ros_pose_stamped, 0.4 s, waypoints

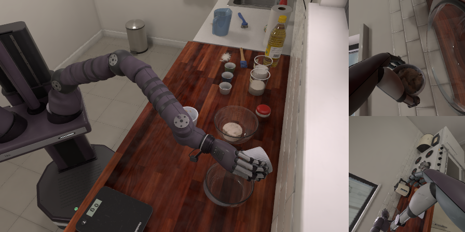R 437 -23 392, 39 92 -5, 90 -40 -18, 114, tips 15 -24 137, 21 109 141, 4 109 141, -13 110 136, -28 111 118. L 769 709 151, 31 89 -34, -93 22 -28, 86, tips 15 5 140, 21 -96 141, 4 -97 141, -12 -94 136, -28 -95 120. Camera 1065 332 837, -64 24 -73, 40 91 -5
right_pose: {position: {x: 0.4368, y: -0.0230, z: 0.3916}, orientation: {x: -0.639, y: -0.342, z: -0.538, w: 0.429}}
right_gripper: {position: 0.1142}
right_thumb: {thumb_x: 0.0151, thumb_y: -0.0244, thumb_z: 0.1374}
right_index: {index_x: 0.0211, index_y: 0.1092, index_z: 0.1406}
right_middle: {middle_x: 0.0039, middle_y: 0.1095, middle_z: 0.1405}
right_ring: {ring_x: -0.0126, ring_y: 0.1100, ring_z: 0.1359}
right_little: {little_x: -0.0281, little_y: 0.1111, little_z: 0.1182}
left_pose: {position: {x: 0.7694, y: 0.7089, z: 0.1506}, orientation: {x: -0.570, y: 0.587, z: 0.259, w: 0.514}}
left_gripper: {position: 0.0863}
left_thumb: {thumb_x: 0.0155, thumb_y: 0.0049, thumb_z: 0.1405}
left_index: {index_x: 0.0213, index_y: -0.0959, index_z: 0.1409}
left_middle: {middle_x: 0.0042, middle_y: -0.0969, middle_z: 0.1409}
left_ring: {ring_x: -0.0123, ring_y: -0.0937, ring_z: 0.1360}
left_little: {little_x: -0.0276, little_y: -0.0953, little_z: 0.1204}

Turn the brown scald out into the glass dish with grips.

right_pose: {position: {x: 0.4366, y: -0.0229, z: 0.3918}, orientation: {x: -0.639, y: -0.342, z: -0.539, w: 0.429}}
left_pose: {position: {x: 0.7736, y: 0.6940, z: 0.1546}, orientation: {x: -0.446, y: 0.585, z: 0.394, w: 0.550}}
left_gripper: {position: 0.0713}
left_thumb: {thumb_x: 0.0127, thumb_y: -0.0200, thumb_z: 0.1415}
left_index: {index_x: 0.0200, index_y: -0.0761, index_z: 0.1400}
left_middle: {middle_x: 0.0045, middle_y: -0.0852, middle_z: 0.1397}
left_ring: {ring_x: -0.0120, ring_y: -0.0886, ring_z: 0.1356}
left_little: {little_x: -0.0275, little_y: -0.0955, little_z: 0.1203}
